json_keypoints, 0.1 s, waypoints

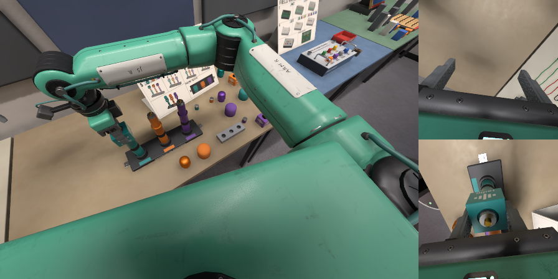R 443 184 182, 1 -1 -100, 96 27 0, 53. L 448 460 297, -1 0 -100, -60 80 1, 110. Base. Camera 119 -17 568, 48 -15 -86, -30 -95 0
{"right": {"points": [441.8, 185.0, 301.9, 407.4, 173.6, 181.7, 478.0, 193.5, 182.0]}, "left": {"points": [449.4, 459.7, 417.0, 408.7, 511.7, 297.6, 487.2, 408.2, 296.4]}, "base": [0.0, 0.0, 0.000]}

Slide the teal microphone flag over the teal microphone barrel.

{"right": {"points": [442.7, 184.4, 294.2, 412.7, 174.7, 174.2, 473.2, 192.3, 174.2]}, "left": {"points": [448.9, 459.6, 417.7, 409.1, 511.0, 297.6, 487.2, 407.1, 297.7]}, "base": [0.2, -0.1, 0.000]}
